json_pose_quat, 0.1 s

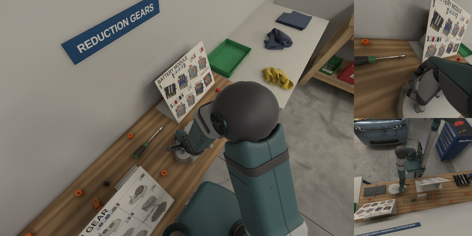R 227 407 73, -28 13 -95, 76 63 -13, 1, tips 14 34 107, 19 55 109, 7 45 63. Base. Head 38 59. Camera -6 215 841, 40 32 -86, 62 -79 0
{"arm": {"position": [0.227, 0.407, 0.073], "rotation": [0.155, -0.429, -0.890, 0.000], "gripper": 0.001, "thumb": [0.014, 0.034, 0.107], "index": [0.019, 0.055, 0.109], "middle": [0.007, 0.045, 0.063]}, "base": [0.000, 0.000, 0.000], "head": [0.667, 1.031]}

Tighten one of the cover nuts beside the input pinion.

{"arm": {"position": [0.226, 0.405, 0.071], "rotation": [0.156, -0.432, -0.888, -0.001], "gripper": 0.000, "thumb": [0.020, 0.054, 0.094], "index": [0.023, 0.037, 0.096]}}
